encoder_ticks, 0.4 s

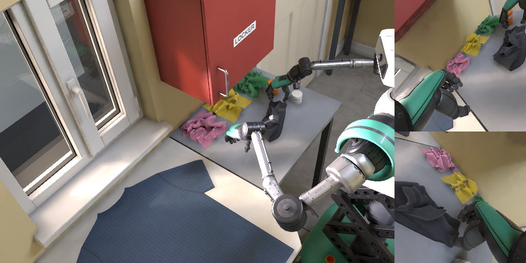R joints 56 43 -58 95 46 -59 24, 581 -149 816, 0 -1 -100, 93 37 0, 44, tips 15 17 124, 21 77 125, 4 76 125, -12 77 122, -28 79 109. L joints 47 66 -41 117 59 -64 23, 511 235 903, 1 0 -100, -94 34 -1, 50, tips 15 -14 125, 21 -79 126, 4 -80 125, -13 -79 122, -28 -88 110. Torso joints 233. Base. Camera -141 1103 2169, 49 -47 -73, -76 -64 -9
2682,2542,1392,3133,2574,1380,2324,44,15,17,124,21,77,125,4,76,125,-12,77,122,-28,79,109,2580,2795,1581,3376,2723,1322,2314,50,15,-14,125,21,-79,126,4,-80,125,-13,-79,122,-28,-88,110,233,0,0,2048

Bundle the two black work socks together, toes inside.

2670,2532,1367,3100,2562,1424,2319,44,15,17,124,21,77,125,4,76,125,-12,77,122,-28,79,109,2573,2810,1586,3377,2736,1330,2306,31,16,-31,122,21,-68,125,4,-72,124,-13,-75,122,-27,-90,109,234,0,0,2048
